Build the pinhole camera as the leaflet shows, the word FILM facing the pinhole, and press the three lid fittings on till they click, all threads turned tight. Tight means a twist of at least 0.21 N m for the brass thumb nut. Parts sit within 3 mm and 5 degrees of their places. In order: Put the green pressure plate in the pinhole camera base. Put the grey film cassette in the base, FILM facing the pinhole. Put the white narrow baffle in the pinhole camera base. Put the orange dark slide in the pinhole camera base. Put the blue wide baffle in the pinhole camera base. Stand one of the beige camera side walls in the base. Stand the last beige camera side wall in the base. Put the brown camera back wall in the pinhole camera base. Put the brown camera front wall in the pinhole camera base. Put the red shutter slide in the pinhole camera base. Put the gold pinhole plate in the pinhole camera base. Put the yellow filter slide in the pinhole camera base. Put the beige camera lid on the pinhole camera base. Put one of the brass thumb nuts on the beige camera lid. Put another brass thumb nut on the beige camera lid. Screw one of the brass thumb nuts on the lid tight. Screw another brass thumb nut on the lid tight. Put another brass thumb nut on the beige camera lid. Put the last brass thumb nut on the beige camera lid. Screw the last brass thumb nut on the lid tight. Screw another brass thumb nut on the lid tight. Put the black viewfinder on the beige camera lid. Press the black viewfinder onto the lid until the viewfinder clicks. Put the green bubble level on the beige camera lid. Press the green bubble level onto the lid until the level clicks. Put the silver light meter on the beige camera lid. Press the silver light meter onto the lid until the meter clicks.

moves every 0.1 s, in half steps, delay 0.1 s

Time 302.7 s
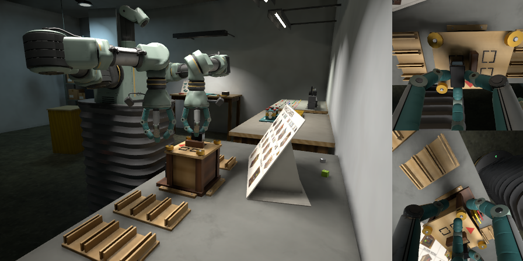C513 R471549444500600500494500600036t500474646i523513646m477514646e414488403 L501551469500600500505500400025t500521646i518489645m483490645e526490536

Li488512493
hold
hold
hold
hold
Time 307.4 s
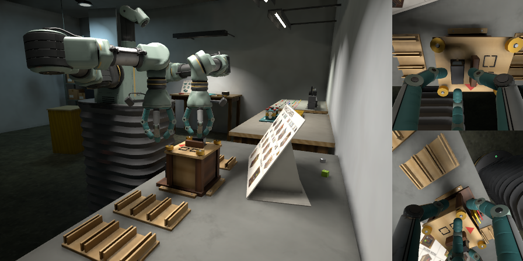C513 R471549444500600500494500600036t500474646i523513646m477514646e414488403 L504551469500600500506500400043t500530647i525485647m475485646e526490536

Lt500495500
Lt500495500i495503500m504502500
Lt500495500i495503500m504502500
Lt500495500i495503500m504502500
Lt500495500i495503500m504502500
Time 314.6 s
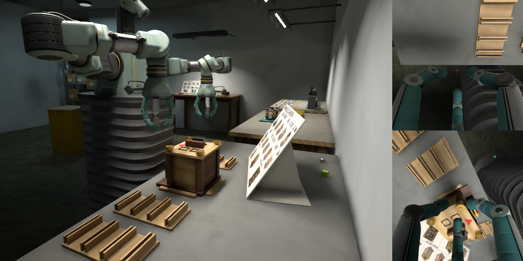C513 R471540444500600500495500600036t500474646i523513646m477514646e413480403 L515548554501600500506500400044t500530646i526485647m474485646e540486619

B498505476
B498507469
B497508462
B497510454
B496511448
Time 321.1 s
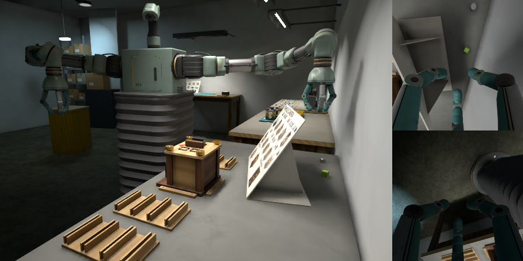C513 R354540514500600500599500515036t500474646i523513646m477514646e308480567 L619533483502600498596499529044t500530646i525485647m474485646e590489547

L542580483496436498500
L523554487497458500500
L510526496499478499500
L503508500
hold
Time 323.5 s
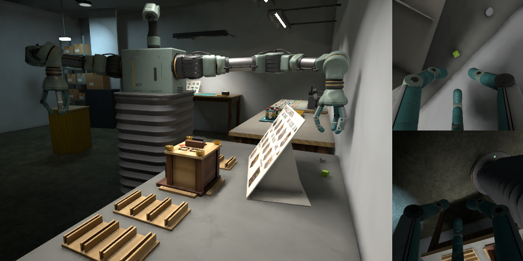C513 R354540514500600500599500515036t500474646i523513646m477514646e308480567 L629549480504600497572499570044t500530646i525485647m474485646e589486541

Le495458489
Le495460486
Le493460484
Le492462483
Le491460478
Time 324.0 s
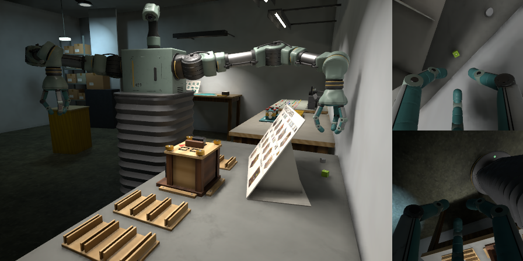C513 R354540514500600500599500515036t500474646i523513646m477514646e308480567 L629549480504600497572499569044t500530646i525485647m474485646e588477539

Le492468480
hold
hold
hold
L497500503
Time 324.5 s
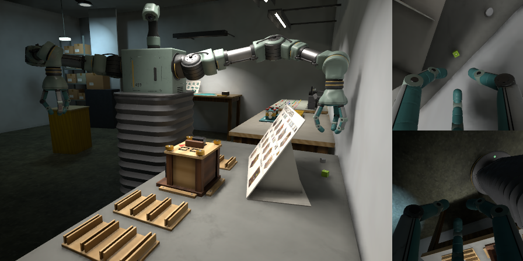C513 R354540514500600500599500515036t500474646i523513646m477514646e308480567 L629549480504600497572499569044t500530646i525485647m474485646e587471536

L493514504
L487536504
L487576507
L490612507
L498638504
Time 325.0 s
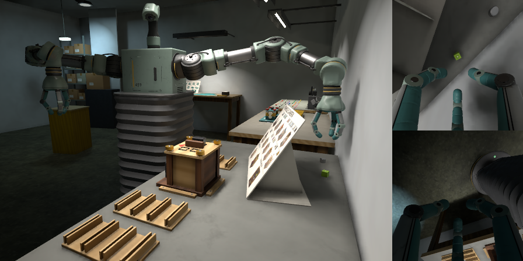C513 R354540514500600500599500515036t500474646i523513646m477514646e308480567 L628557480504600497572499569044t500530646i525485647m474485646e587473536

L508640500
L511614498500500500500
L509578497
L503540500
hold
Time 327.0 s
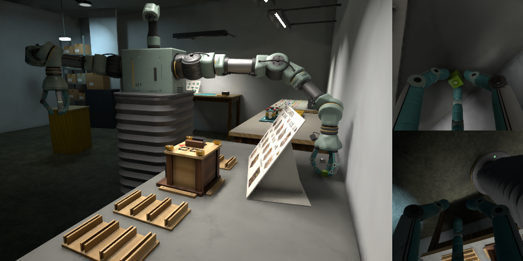C513 R354540514500600500599500515036t500474646i523513646m477514646e308480567 L630592480503600497575499566029t500521647i521488647m481489647e586491521

Lt500498499i497501499m503502499
Lt500491497i491505496m511506495
Lt500499500i498501500m501500500
Li498501500m500499500
Lt500504501i497500500
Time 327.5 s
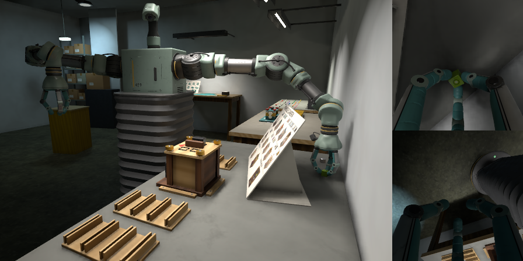C513 R354540514500600500599500515036t500474646i523513646m477514646e308480567 L630592480503600497575499566022t500517646i519490647m483491647e586491521

hold
Lt500501500
Lt500501500m501499499
Lt500509500i506495500m493494499
Lt500510500i509494500m491493499
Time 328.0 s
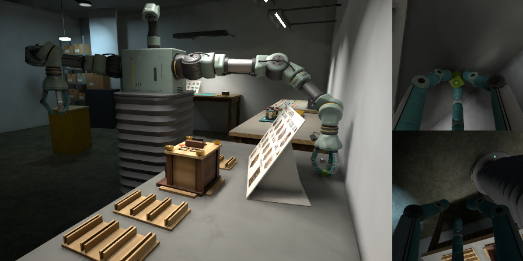C513 R354540514500600500599500515036t500474646i523513646m477514646e308480567 L630592480503600497575499566025t500520647i517490647m481490647e586491521

Li509494499
Li505498500m496498500
Lm500500501
Li500501500
L498488504m501501500
L498472504
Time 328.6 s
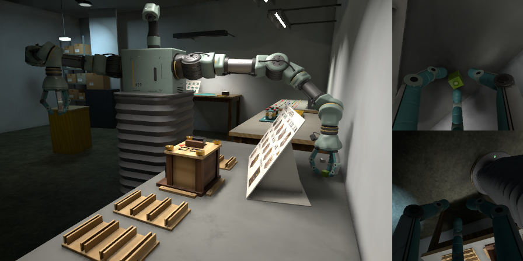C513 R354540514500600500599500515036t500474646i523513646m477514646e308480567 L630592480503600497575499566044t500530647i526485647m474484647e586491521

L498458504
L500450503
L499460501
L499474501
hold
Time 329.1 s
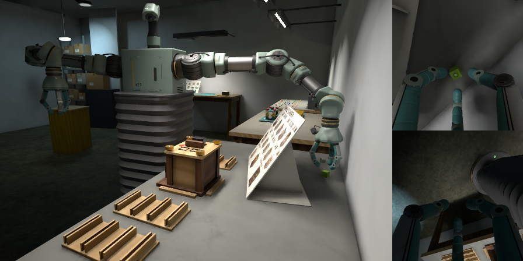C513 R354540514500600500599500515036t500474646i523513646m477514646e308480567 L630584480503600497575499566043t500530647i526485646m475485646e587487525

hold
hold
L500512503499504499500
L501528501499508499500
L500540500499510499500
L500540500
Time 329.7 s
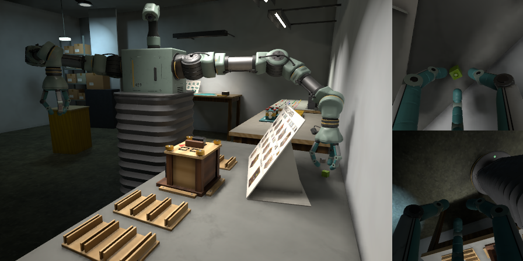C513 R354540514500600500599500515036t500474646i523513646m477514646e308480567 L630586480503600497576499565043t500530647i526485646m475485646e587488524

L499528501
hold
hold
Lt500496500i497502500m503502500
Lt500492500i493504500m506504500
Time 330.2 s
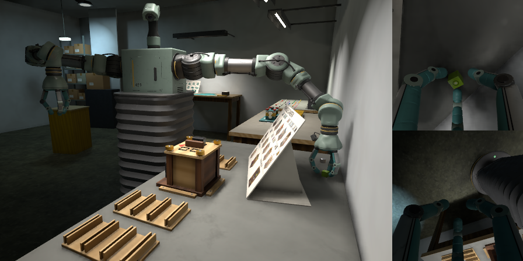C513 R354540514500600500599500515036t500474646i523513646m477514646e308480567 L630592480504600497578499563043t500530647i526485646m475485646e586491521

Lt500494498i493504498m507504498
Lt500498500i498501500m502501500
Lt500496500i496502500m503502500
Lt500497501i498501501m502501501
Lt500496501i497502501m503502501
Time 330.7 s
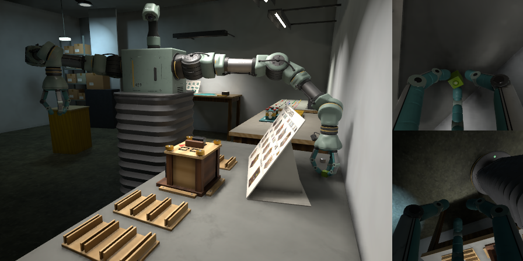C513 R354540514500600500599500515036t500474646i523513646m477514646e308480567 L630592480504600497578499563030t500523646i520489646m480488646e586491521

Lt500496499i494503498m505503498
Lt500488494i485509492m515509492
Lt500501500i499500500m501501500
Lt500503501m501499501
Lt500500501i496500499m503500499
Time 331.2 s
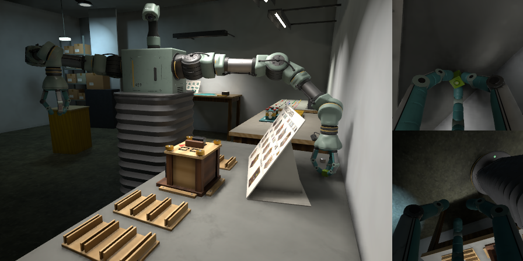C513 R354540514500600500599500515036t500474646i523513646m477514646e308480567 L630592480504600497578499563019t500516645i517492646m483492645e586491521

Lt500501501i499499500m502499500
hold
Li499499500
hold
Li498499500
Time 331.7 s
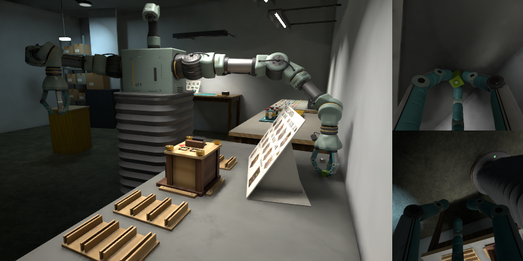C513 R354540514500600500599500515036t500474646i523513646m477514646e308480567 L630592480504600497578499563024t500519647i518491647m482490647e586491521

Lt500505500i502496500m498497500
Lt500511500i508493500m492494500
Li510493499m491493499
Li507496500m493496500
Li503500500m498499500
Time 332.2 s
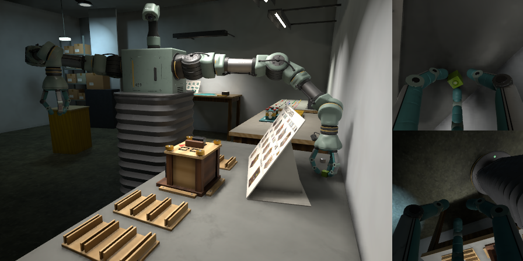C513 R354540514500600500599500515036t500474646i523513646m477514646e308480567 L630592480504600497578499563042t500529647i525484646m475485646e586491521

Li500501500m500501500
L499494501
L499480501i499501500
L500464503
L500452503
L498454504e508484526
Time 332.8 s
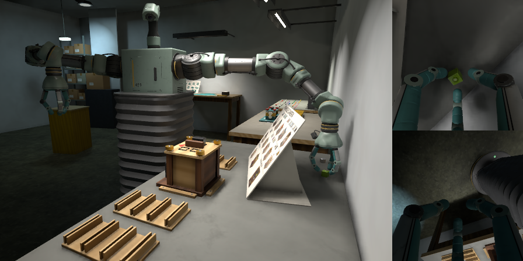C513 R354540514500600500599500515036t500474646i523513646m477514646e308480567 L630588480504600497578499563043t500530647i526485647m474485647e587490522

L500466503
L499482501
hold
hold
hold
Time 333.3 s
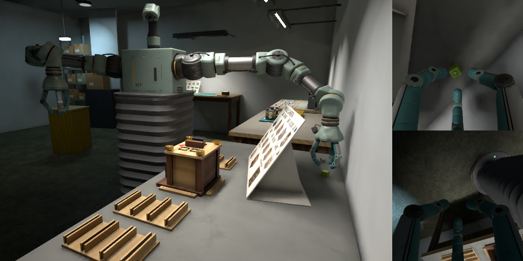C513 R354540514500600500599500515036t500474646i523513646m477514646e308480567 L630584480504600497578499563043t500530647i525485647m474485647e587487526

L497514503500498500500
L496528504
L496542504
L497540503
L499528501
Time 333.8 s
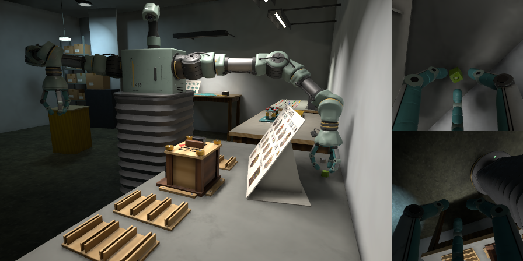C513 R354540514500600500599500515036t500474646i523513646m477514646e308480567 L629589480503600497577499563043t500530647i525485647m474485647e587489524

hold
hold
Lt500496500i497502500m503502500
Lt500492500i494504500m507504500
Lt500494498i493504497m507504497
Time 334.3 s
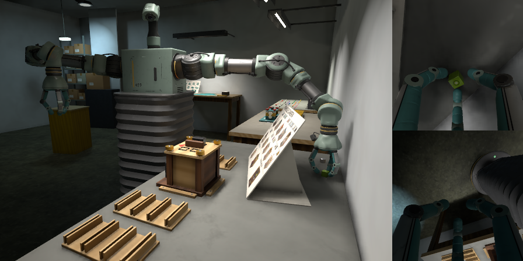C513 R354540514500600500599500515036t500474646i523513646m477514646e308480567 L629592480504600497577499563040t500528647i524486647m475486647e586491521

L500498503t500497500i498501500m502501500
Lt500496500i497502500m503502500
Lt500497501i499501502
Li497502501m503502501
Lt500496498i494503498m505503498
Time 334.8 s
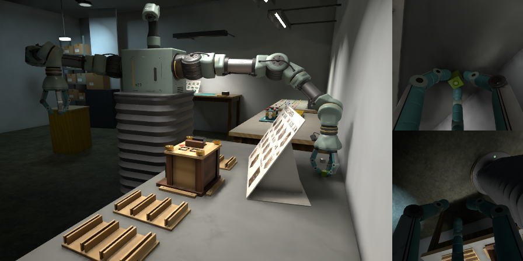C513 R354540514500600500599500515036t500474646i523513646m477514646e308480567 L630592480504600497577499563026t500520646i519489647m481489646e586491521

Lt500487494i484509491m515509492
Lt500481490i477513485m523513485
Lt500486493i479510488m521510488
Lt500489495i481509490m519509490
hold
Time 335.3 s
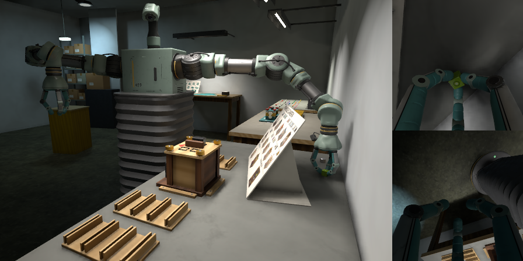C513 R354540514500600500599500515036t500474646i523513646m477514646e308480567 L630592480504600497577499563017t500514644i516492645m484492645e586491521

Lt500490495
L499494501t500491496i483508491m518508491
L497480503t500492496i484507492m516507492
L497460503t500493497i485506493m515506493
L498426504i486505493m514505493
L498396504t500494497i487505494m513505494
L500370503t500495497i488504494m512504494
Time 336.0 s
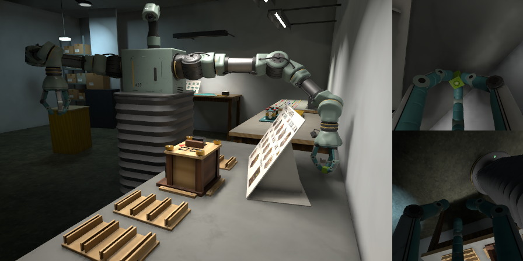C513 R354540514500600500599500515036t500474646i523513646m477514646e308480567 L629587480504600497577499563018t500515644i516492645m484492645e587488524

L500360503t500495498i489503495m511504495
L499360501t500496498e499442540
L499368501t500494498i487504494m513505494e496448531
L499392501t500494497
L498422504m513504494
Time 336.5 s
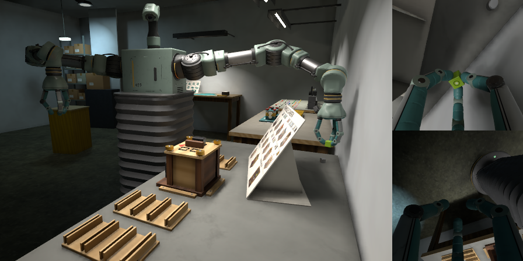C513 R354540514500600500599500515036t500474646i523513646m477514646e308480567 L629559480504600497577499564018t500515644i516492646m483492645e588475534

L497456503t500495498i488504495m512504495
Lt500496498
hold
L500498503i489503495m511503495
Lt500496498
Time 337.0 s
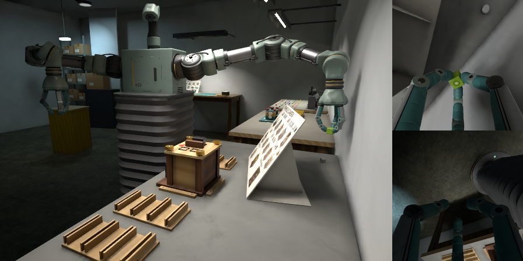C513 R354540514500600500599500515036t500474646i523513646m477514646e308480567 L629549480504600497577499563019t500515644i517492646m483492645e587471536

hold
Le506516503
Le508528509
Le509536513
Li488503495e510538510
Le508540512
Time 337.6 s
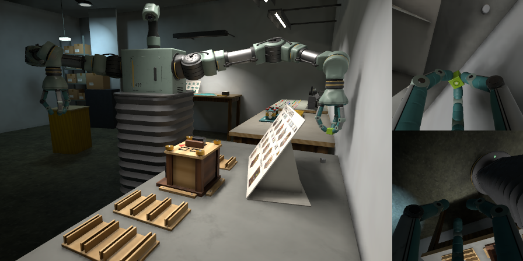C513 R354540514500600500599500515036t500474646i523513646m477514646e308480567 L629549480504600497577499563019t500515644i517492646m483491645e588474538

Le508544509
Le507544507
Le506538503
Le504536502
Le503538503
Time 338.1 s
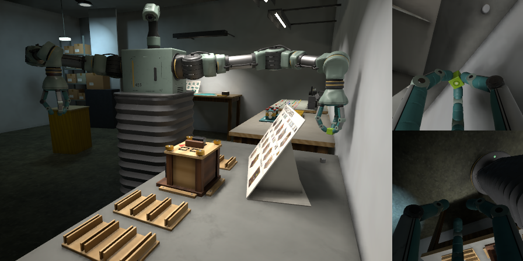C513 R354540514500600500599500515036t500474646i523513646m477514646e308480567 L629549480503600497577499564019t500515644i516492646m483491645e589483540

Lm512503495e503540497
Le502540496
Le500536494
Re502500496 L499496501e500530494
Le500526494
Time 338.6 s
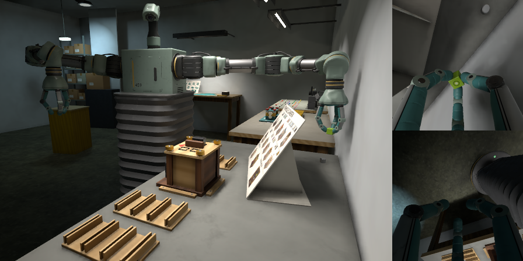C513 R354540514500600500599500515036t500474646i523513646m477514646e308480567 L630549480504600497577499564019t500515644i516492646m483491645e590489541

hold
hold
hold
L489482500500506500500i488502495
L475466496501514501500
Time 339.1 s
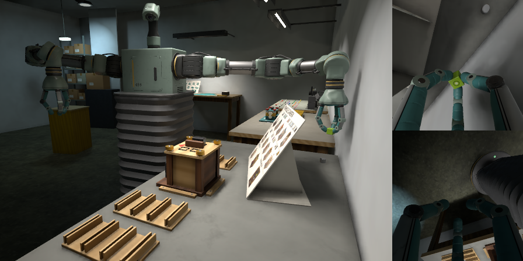C513 R354540514500600500599500515036t500474646i523513646m477514646e308480567 L630549480504600497577499564019t500515644i516492646m483491645e590493541

L452434490501532501500
L430410484503546500500
L407392477503560500500i488503494
L389390472503566500500
L378400469501572501500i487503494
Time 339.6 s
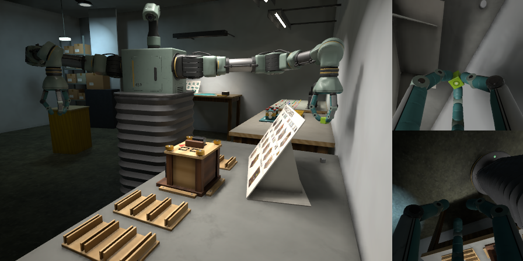C513 R354540514500600500599500515036t500474646i523513646m477514646e308480567 L619536477503600498590499544019t500515644i516491646m483491646e590486542

L368412464501576501500t500496498m513504494e495468474
L361428463503578503500t500495498i485504493m515504493
L354442461503580503500
L350460462503582503500
L346476461501584501500
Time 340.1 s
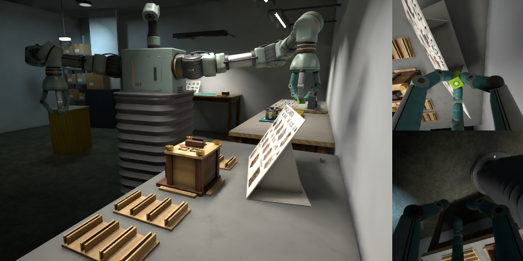C513 R354540514500600500599500515036t500474646i523513646m477514646e308480567 L592518469501600499599499490018t500514644i516491645m484491645e588478537

L344492462500584503500i486504494m514504494
L344506462500584503500t500496498i487503494m513504494
L344520465501584504500m513503494
L347532468500584503500t500497499i488503495
L351546470500586503500i487503494
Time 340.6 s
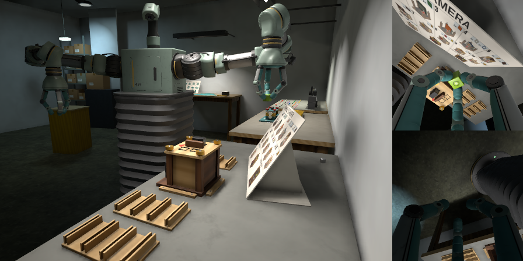C513 R354540514500600500599500515036t500474646i523513646m477514646e308480567 L559517460500600500575500434018t500514644i516491645m483491645e586480521

L354556472498586504500
L358568474498586504500i488502495m512503495
L361576477498586504500t500498499i489502495m511503495
L366586480498586504500i489502496
L373590484498586504500i490502496m510502496
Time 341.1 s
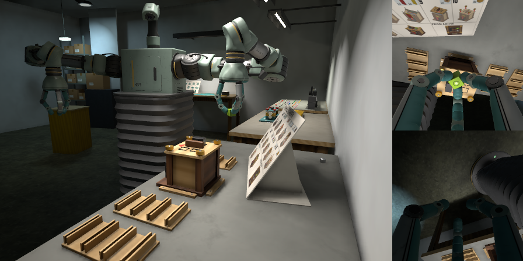C513 R354540514500600500599500515036t500474646i523513646m477514646e308480567 L528530453498600500521501402019t500515645i516491646m484491645e577495499

L383594489498582504500i489502495
L396592494497576503500m511503495
L421574497497560503500
L448552500497542503500i488502495
L473526501m512503495
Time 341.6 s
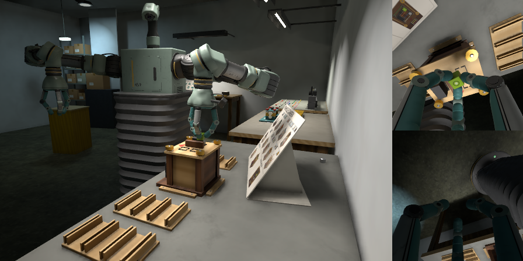C513 R354540514500600500599500515036t500474646i523513646m477514646e308480567 L503550450496600502463500407019t500515645i517491645m483491645e564509485

L489510502499508501500t500497499i487503495
hold
hold
Li489502495
Lt500499499i490501496m510502496
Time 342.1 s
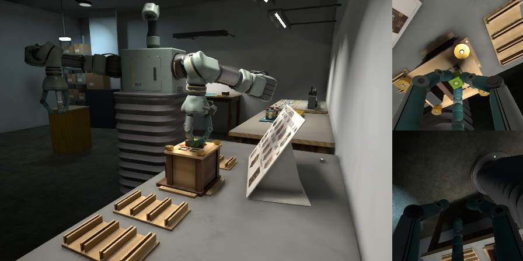C513 R354540514500600500599500515036t500474646i523513646m477514646e308480567 L500553450496600501454499411019t500514645i516491646m483491645e562511483

Li491501496m509501496
L503496503t500500499i491501497m508501497
Lt500498499i489502495m511502495
L504498504t500494498i485504493m515505493
Lt500491496i481506490m519507490
Lt500491496i480507490m520507490
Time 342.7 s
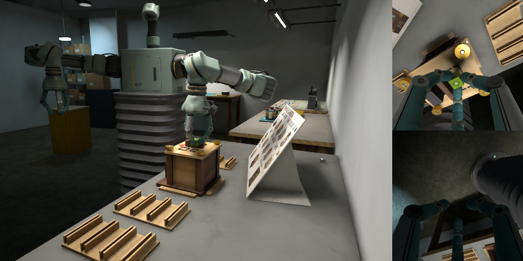C513 R354540514500600500599500515036t500474646i523513646m477514646e308480567 L500553450496600501455499411019t500514644i516491645m483491645e562511483

Lt500493496i483506491m518506491
Lt500495498i484505493m516505493
L499500501t500497499i486504494m514504494
L499506501501498499500i486503494
L497512500500496497500t500497498i487503494m513503494
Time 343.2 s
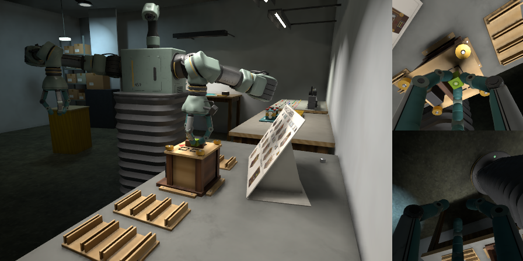C513 R354540514500600500599500515036t500474646i523513646m477514646e308480567 L500554450496600501455499411018t500514644i516491645m484491645e562511484

L500516500t500498499i488502495m512503495
L500514500t500499500i489502496m511502496
L501508501500500500500i488503495m512503495
Lt500498499i487503495
Lt500499499i489502496m511502496
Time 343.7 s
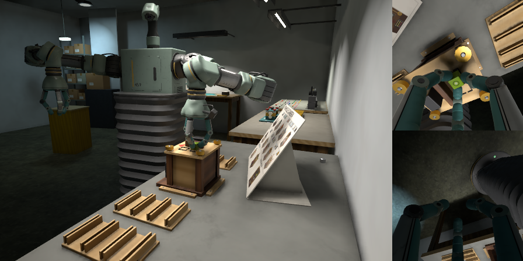C513 R354540514500600500599500515036t500474646i523513646m477514646e308480567 L500557450497600501456500410019t500515645i516491646m483491646e561513483

Lt500501500i491501497m509501497
Li492500497m508501497
L501500504i491501496m510502496
L501506504t500497498i492505496m508504496
L501510504t500496498i491505496m509505496
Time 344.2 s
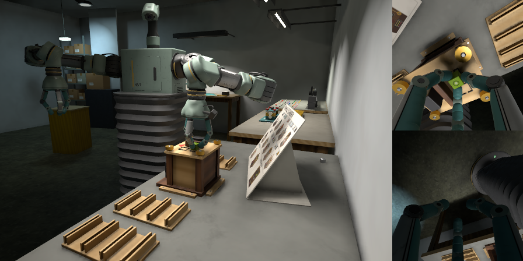C513 R354540514500600500599500515036t500474646i523513646m477514646e308480567 L500557450497600501456500410020t500515645i517490646m483490646e561513484

L501506504t500495498i490505495m510505495
Lt500494497i486506493m513506493
Lt500493497i485506493m515507493
hold
Lt500492496i484507492m516507492
Lt500496498i492503496m508504496
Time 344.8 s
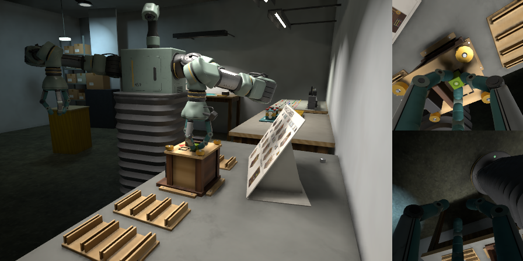C513 R354540514500600500599500515036t500474646i523513646m477514646e308480567 L500558450497600502456500410018t500514644i516492645m484492645e562513484

Lt500501500i500500501m501500500
Lt500502500i501499500m499499500
Lt500503500i502499500m498498500
Lt500504500i503498500m497498500
Lt500504500i503498500m497498500
hold
Lt500505501i502498500m498498500
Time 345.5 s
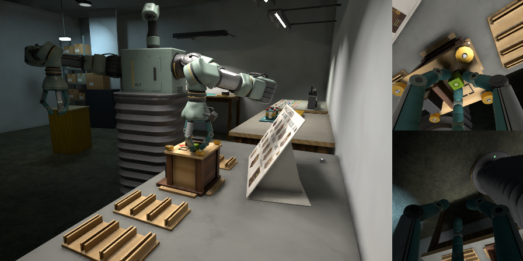C513 R354540514500600500599500515036t500474646i523513646m477514646e308480567 L500558450497600502456500410027t500519644i520490646m480490645e562513484

Lt500505502i502498501m498498501
Lt500505502i502498501
L500490503
L500476503t500502501
L500466503500500497500i501499500
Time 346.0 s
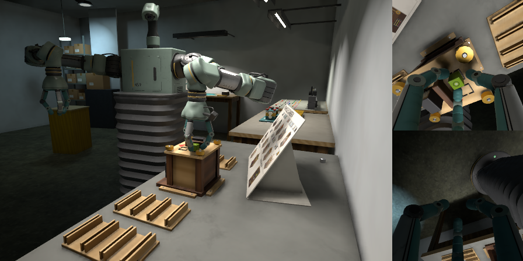C513 R354540514500600500599500515036t500474646i523513646m477514646e308480567 L500558450497600502456500410035t500525646i522488646m478488646e562513484

L500466506497500494500m500499500
L500474506497500491500i500499500
hold
hold
hold
